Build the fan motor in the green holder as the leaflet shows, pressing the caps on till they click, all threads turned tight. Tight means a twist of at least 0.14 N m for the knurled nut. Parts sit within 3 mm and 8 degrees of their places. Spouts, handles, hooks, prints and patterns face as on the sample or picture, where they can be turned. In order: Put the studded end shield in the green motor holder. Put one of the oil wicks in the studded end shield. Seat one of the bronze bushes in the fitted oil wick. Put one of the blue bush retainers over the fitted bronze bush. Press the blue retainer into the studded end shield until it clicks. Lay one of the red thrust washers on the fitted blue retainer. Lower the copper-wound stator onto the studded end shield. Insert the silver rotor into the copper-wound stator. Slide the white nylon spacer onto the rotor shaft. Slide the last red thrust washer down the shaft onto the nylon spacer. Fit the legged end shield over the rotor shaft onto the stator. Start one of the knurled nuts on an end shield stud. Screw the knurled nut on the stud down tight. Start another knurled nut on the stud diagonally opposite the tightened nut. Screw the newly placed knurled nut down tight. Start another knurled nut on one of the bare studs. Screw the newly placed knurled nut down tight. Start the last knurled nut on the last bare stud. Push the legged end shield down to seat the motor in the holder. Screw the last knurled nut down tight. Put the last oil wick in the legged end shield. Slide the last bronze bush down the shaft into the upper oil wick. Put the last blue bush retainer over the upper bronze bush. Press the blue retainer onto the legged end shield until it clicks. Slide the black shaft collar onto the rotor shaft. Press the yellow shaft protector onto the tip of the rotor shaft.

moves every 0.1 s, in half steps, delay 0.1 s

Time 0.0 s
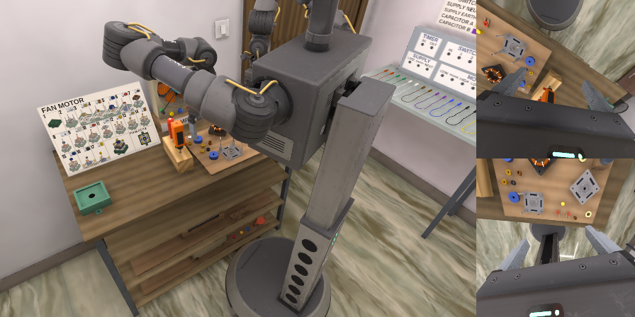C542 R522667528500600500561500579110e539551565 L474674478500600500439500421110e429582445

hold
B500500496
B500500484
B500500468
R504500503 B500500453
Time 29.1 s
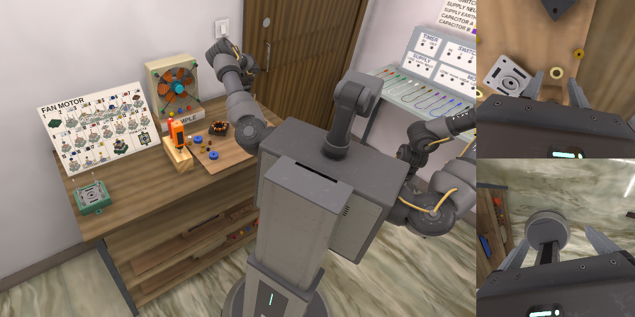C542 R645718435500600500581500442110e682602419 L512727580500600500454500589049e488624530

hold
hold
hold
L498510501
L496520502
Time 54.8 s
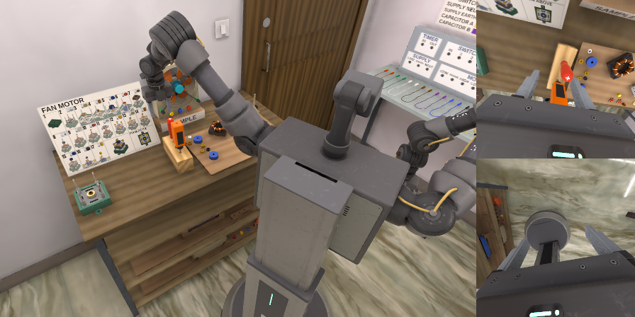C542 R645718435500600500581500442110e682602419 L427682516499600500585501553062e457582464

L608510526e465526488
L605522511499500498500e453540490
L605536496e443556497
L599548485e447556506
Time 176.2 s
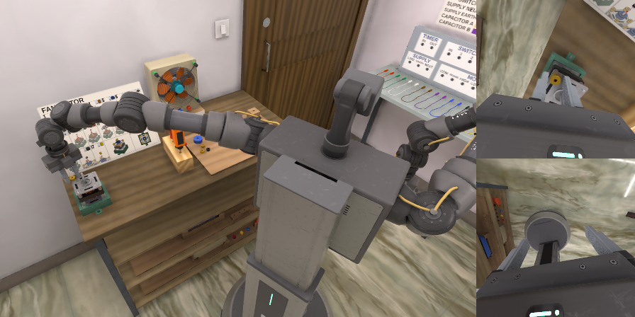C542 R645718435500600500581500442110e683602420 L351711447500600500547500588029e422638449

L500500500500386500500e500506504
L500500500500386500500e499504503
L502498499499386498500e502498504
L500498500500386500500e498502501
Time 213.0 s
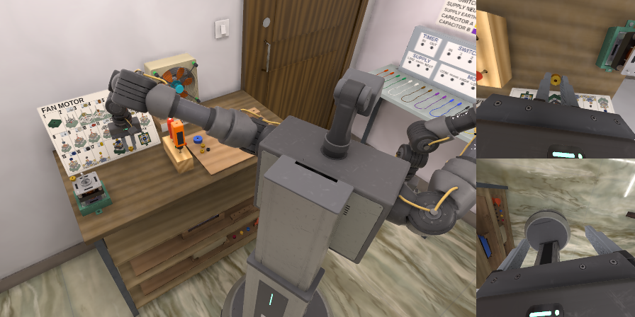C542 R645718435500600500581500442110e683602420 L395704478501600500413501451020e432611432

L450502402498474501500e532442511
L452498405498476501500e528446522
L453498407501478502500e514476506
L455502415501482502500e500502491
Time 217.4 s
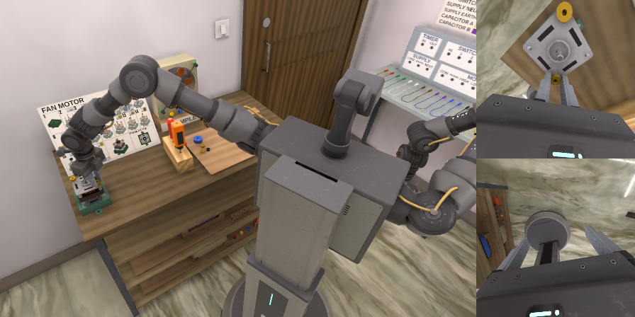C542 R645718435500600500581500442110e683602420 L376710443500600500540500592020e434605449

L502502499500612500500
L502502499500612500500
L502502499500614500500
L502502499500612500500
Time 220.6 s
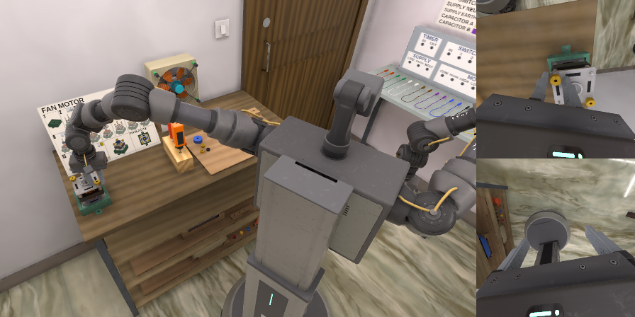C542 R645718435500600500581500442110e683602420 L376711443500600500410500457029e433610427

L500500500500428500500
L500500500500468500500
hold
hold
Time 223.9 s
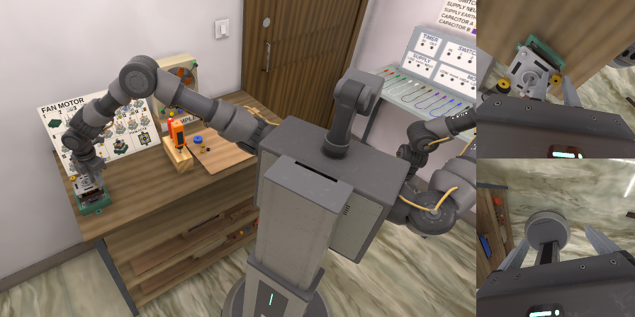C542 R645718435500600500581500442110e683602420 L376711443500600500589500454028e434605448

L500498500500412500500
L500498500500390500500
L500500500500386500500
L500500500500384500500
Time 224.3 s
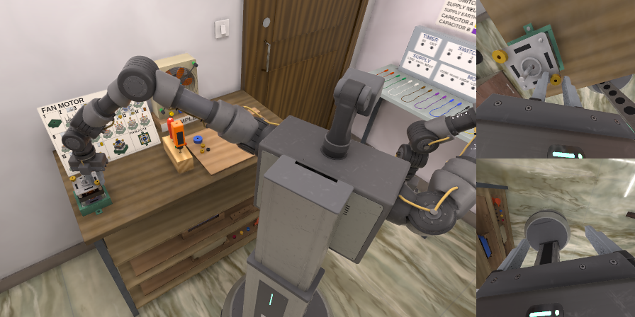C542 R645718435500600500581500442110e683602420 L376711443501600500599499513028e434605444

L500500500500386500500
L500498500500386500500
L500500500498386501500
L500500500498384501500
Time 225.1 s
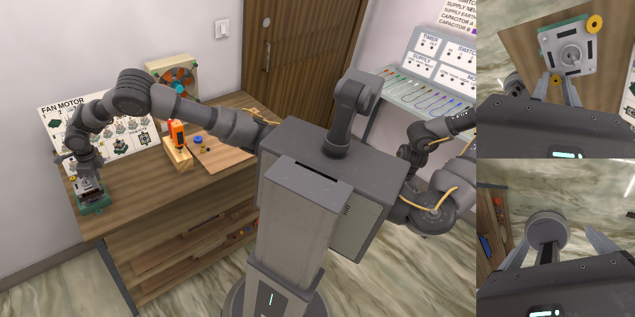C542 R645718435500600500581500442110e683602420 L376711443500600500469500595028e433609429

L500500500500384500500e498512486
L500500500500384500500e499502498
L500498500500386500500e501498502
L500498500500386500500e500500500
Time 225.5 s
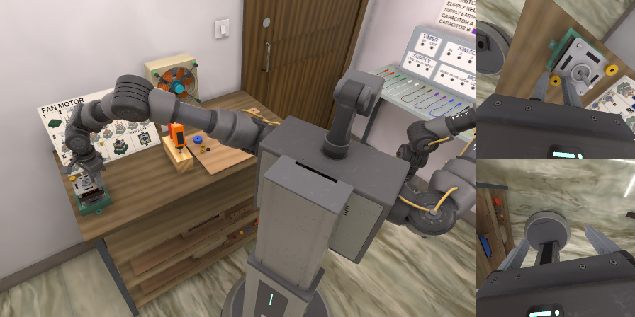C542 R645718435500600500581500442110e683602420 L376711443500600500409500541028e433610427

L502500499500386500500e501500502
L500500500500384500500e499500503
L500500500500384500500e498500501
L500500500500386500500e500500500
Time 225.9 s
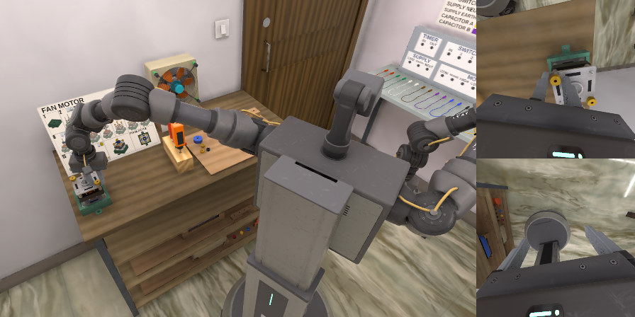C542 R645718435500600500581500442110e682602420 L376711443500600500405500470028e433610427

L502500499500392500482e500500500
L502500499500428500500
L500498500500470500500
hold
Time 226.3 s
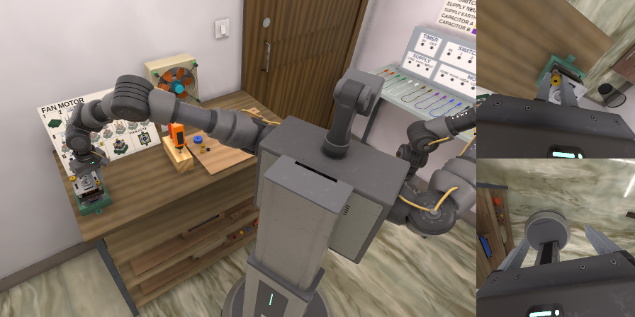C542 R645718435500600500581500442110e683602420 L376711443500600499441500420019e433611427

hold
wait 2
L500500500502546499500
L500500500500592500500e504482527
L500500500500614500500
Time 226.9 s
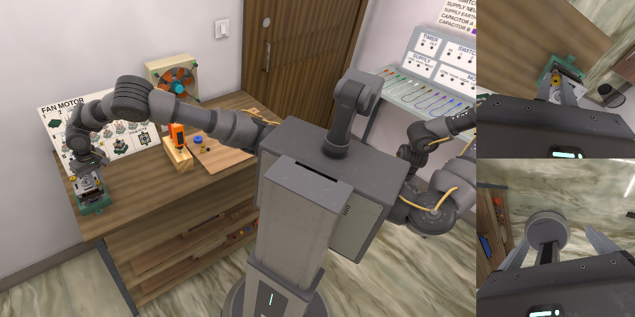C542 R645718435500600500581500442110e683602420 L376711443500600500432500426019e433610427

L500500500500616500500
L500500500500616500500
L500500500500616500500
L500500500500614500500
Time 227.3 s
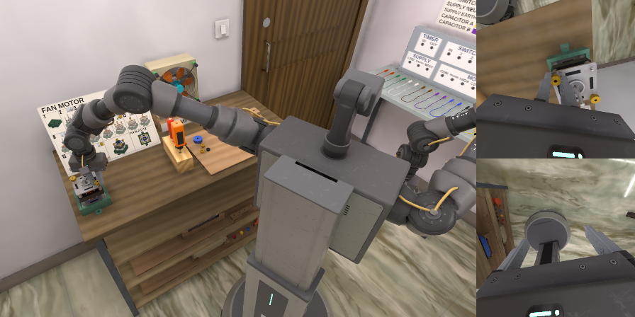C542 R645718435500600500581500442110e683602420 L376711443500600500400500500019e434607434

L500500500498614501500
L500500500498614501500e502492541
L500500500500616500500
L500500500500616500500
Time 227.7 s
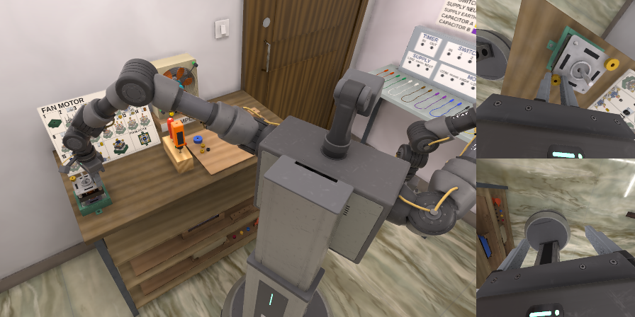C542 R645718435500600500581500442110e683602420 L376711443500600500440500580019e434605443

L500500500500616500500
L500500500500616500500
L502500499500614500500
L502500499500616500500
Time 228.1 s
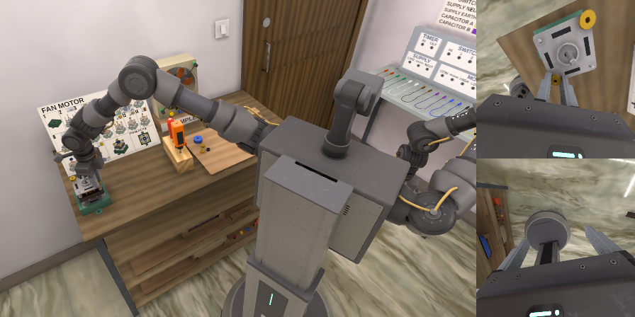C542 R645718435500600500581500442110e683602420 L376711443500600500509500600019e434605447

L502498499500616500500
L502500499500614500500
L502500499500616500500
L502498499500616500500
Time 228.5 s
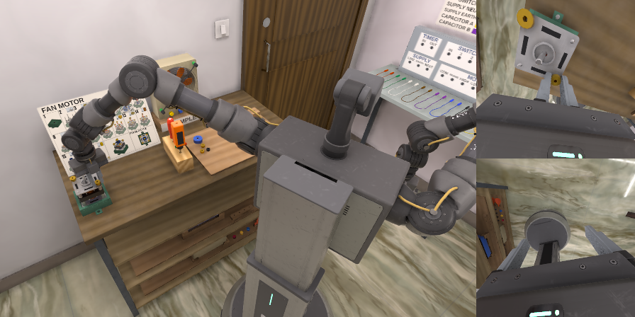C542 R645718435500600500581500442110e683602420 L376711443500600500585500552019e434605449

L500498500500614500500
L500498500500616500500
L500500500500610500510
L500498500500570500500
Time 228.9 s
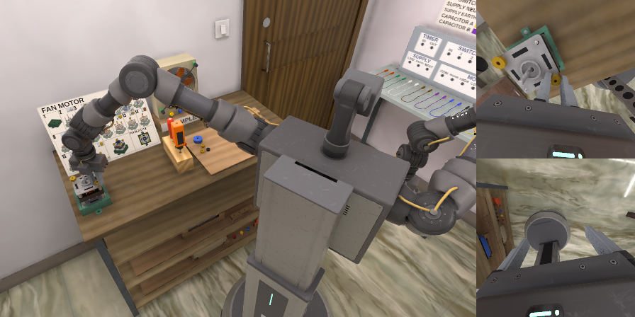C542 R645718435500600500581500442110e683602420 L376711443500600500596500472019e434605449

hold
L500498500500504500500
L502500499500492500500e501498488
L501500497500454500500
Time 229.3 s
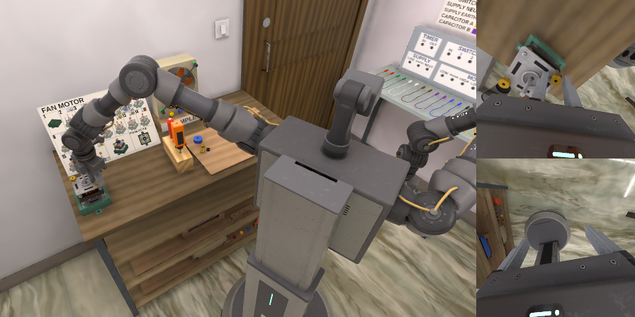C542 R645718435500600500581500442110e683602420 L376711443500600500588500453029e434605449

L500500500500412500500
L500500500500390500500
L500500500500386500500
L500500500500386500500
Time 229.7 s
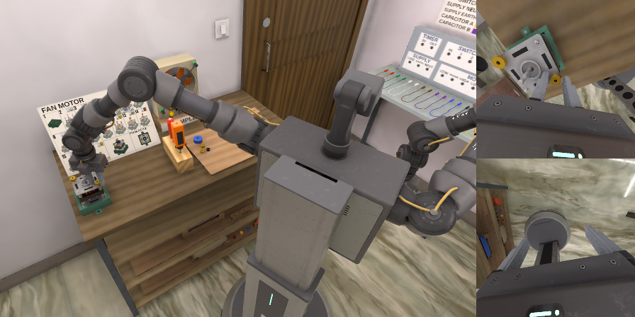C542 R645718435500600500581500442110e683602420 L376711443500600500600500503029e434605443

L500500500500384500500
L500500500500384500500
L499498498500384500500
L500500500498386501500
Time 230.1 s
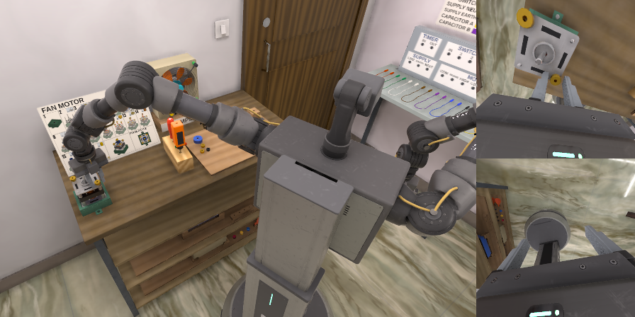C542 R645718435500600500581500442110e683602420 L376711443500600500565499576029e434606436

L500500500498386501500
L500500500500384500500
L500500500500384500500
L500500500500386500500e497514479
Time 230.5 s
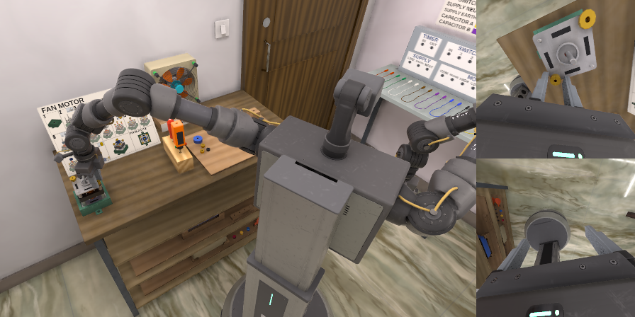C542 R645718435500600500581500442110e683602420 L376711443500600500488500599029e433609430

L500500500500386500500e498506492
L500500500500386500500e500500500
L500500500500384500500e499500503
L500498500500384500500e500500500
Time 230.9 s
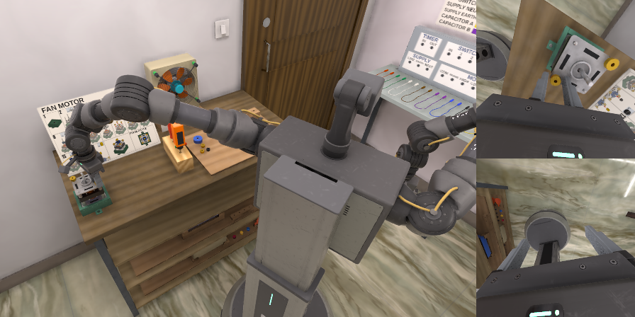C542 R645718435500600500581500442110e683602420 L376711443500600500413500550029e433611427

L500498500500386500500e500500500
L500500500500384500500e500500500
L502500499500386500500e500500500
L502500499500384500500e500500500
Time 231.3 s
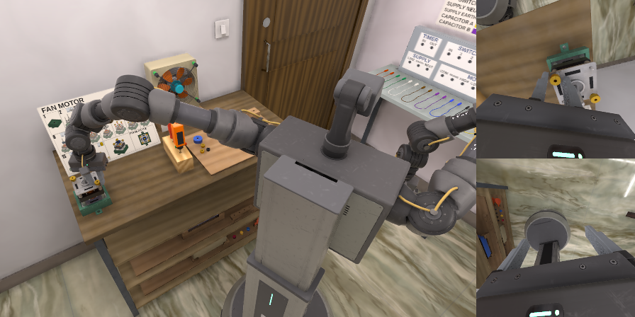C542 R645718435500600500581500442110e683602420 L376711443500600500405500470029e433611427

L500500500500392500482e501500502
L500500500500430500500
L500500500500470500500
hold
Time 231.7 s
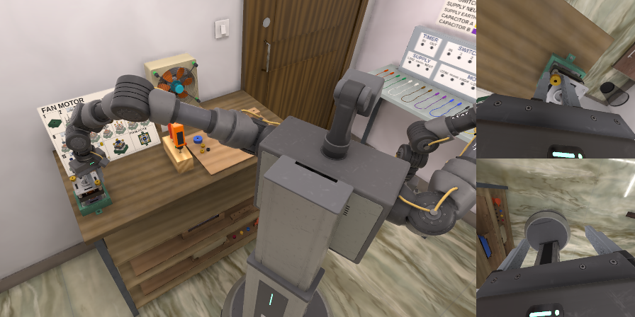C542 R645718435500600500581500442110e682602420 L376711443500600499440500420020e433611427

hold
hold
hold
L500498500500546500500
L500498500500592500500e505480524
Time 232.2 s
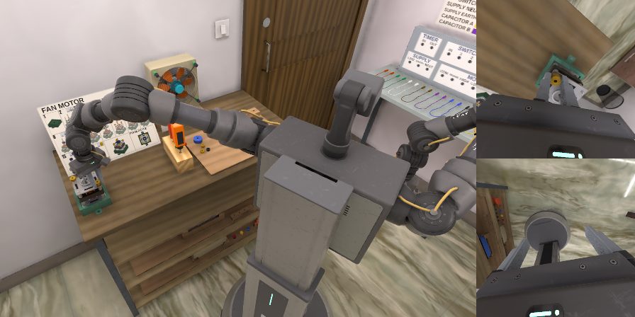C542 R645718435500600500581500442110e682602420 L376711443500600499439500421020e433611427

L500498500500614500500
L500498500500614500500
L500498500500616500500
L500498500500616500500
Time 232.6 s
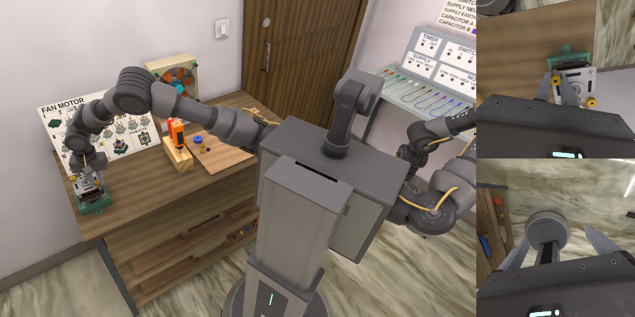C542 R645718435500600500581500442110e683602420 L376711443500600500401500489020e434607432

L500498500500616500500e503488539
L500498500500614500500
L500498500498616501500
L500498500498616501500
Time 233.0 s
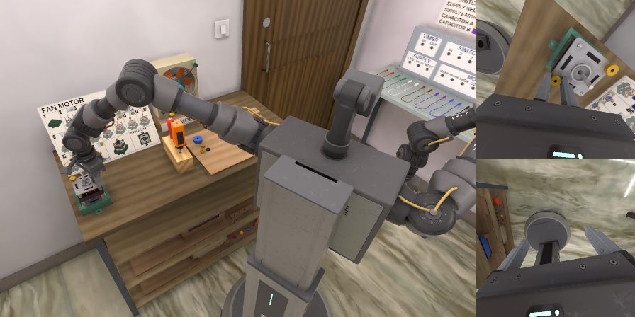C542 R645718435500600500581500442110e682602420 L376711443500600500425500566020e434605439

L500498500498616501500
L500498500500616500500
L502498499500614500500
L502498499500616500500
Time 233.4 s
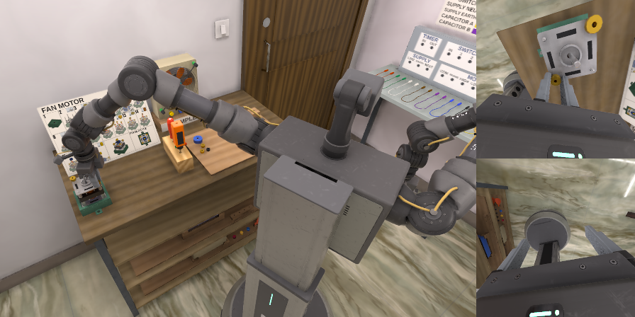C542 R645718435500600500581500442110e682602420 L376711443500600500499500600020e434605446

L502498499500614500500
L502498499500614500500
L502498499500614500500
L502498499500616500500
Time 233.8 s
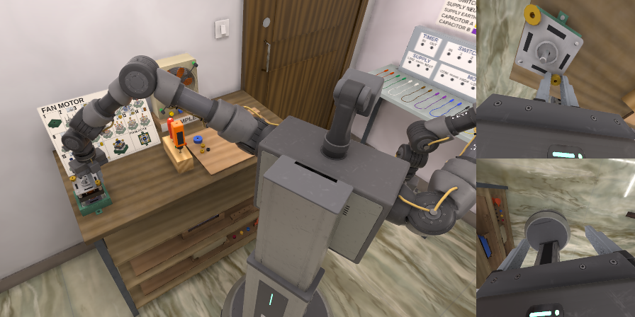C542 R645718435500600500581500442110e683602420 L376711443500600500572500569020e434605448

L502498499500616500500
L500498500500614500500
L500498500500616500500
L500498500500608500510
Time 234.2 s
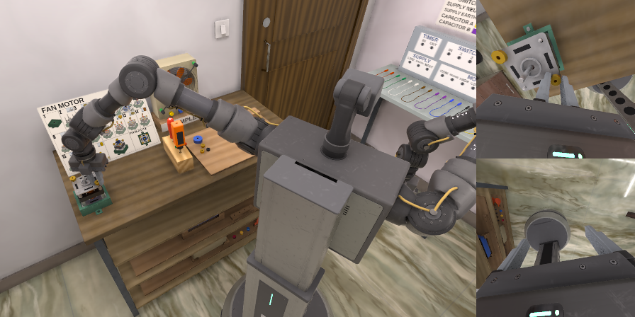C542 R645718435500600500581500442110e683602420 L376711443500600500598500482020e434606449

L500498500500570500509
hold
hold
L502500499500492500500e500498491
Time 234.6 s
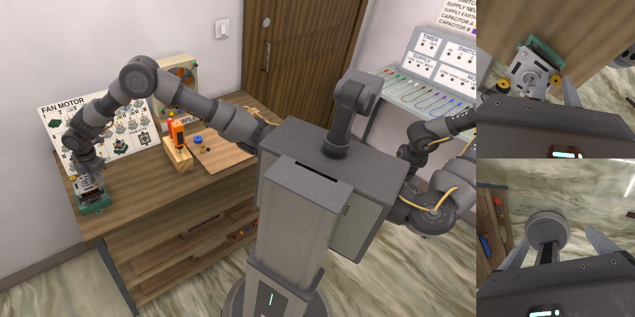C542 R645718435500600500581500442110e683602420 L376711443500600500588500453029e434605449

L502500499500454500500e501496479
L500500500500412500500
L499500498500390500500
L499500498500386500500
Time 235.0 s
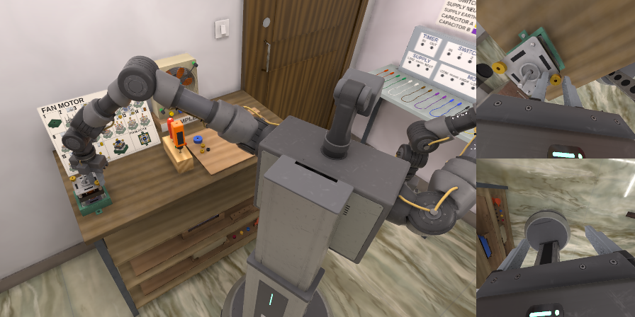C542 R645718435500600500581500442110e683602420 L376711443500600500600499493029e434605445

L500500500500384500500
L500500500500384500500
L500500500498384501500
L500500500498384501500
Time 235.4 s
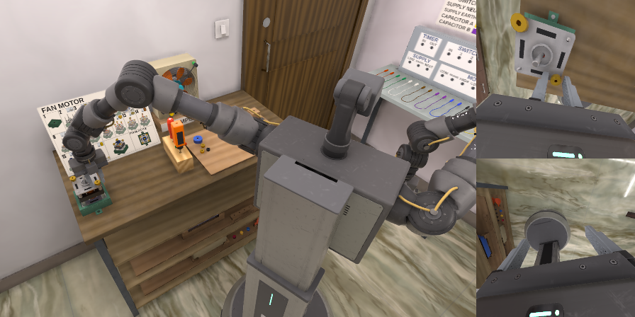C542 R645718435500600500581500442110e683602420 L376711443500600500573500569029e434606438

L500500500500386500500
L500498500500386500500
L500500500500386500500
L500500500500386500500
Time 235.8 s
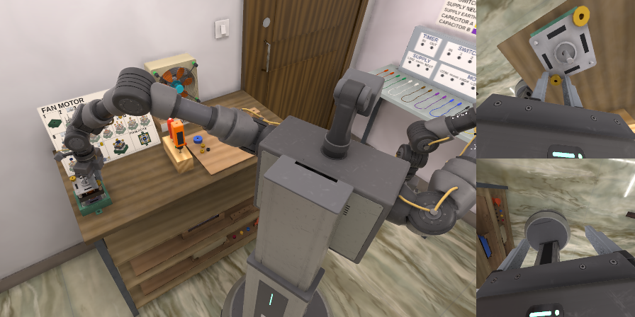C542 R645718435500600500581500442110e683602420 L376711443500600500488500599029e433609430

L500500500500384500500e497514479
L502500499500386500500e499506489
L502500499500384500500e499502498
L500498500500386500500e500500500
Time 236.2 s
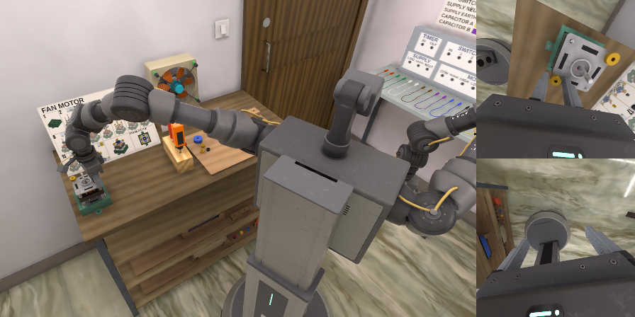C542 R645718435500600500581500442110e683602420 L376711443500600500426500567029e433611427

L500498500500384500500e499500503
L500500500500384500500e499500503
L500500500500386500500e499500503
L500500500500384500500e500500500
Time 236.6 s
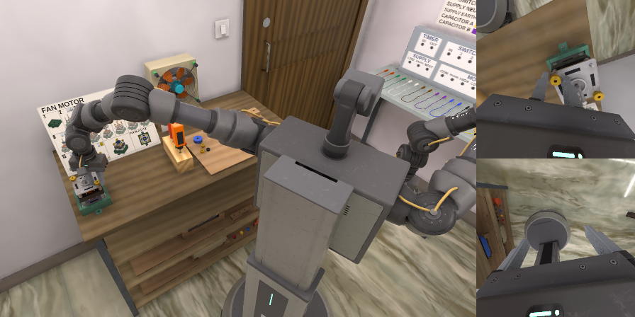C542 R645718435500600500581500442110e683602420 L376711443500600500402500480029e433611427

L500500500500384500500e500500500
L500500500500394500482e500500500
L500500500500430500500
L500500500500468500500
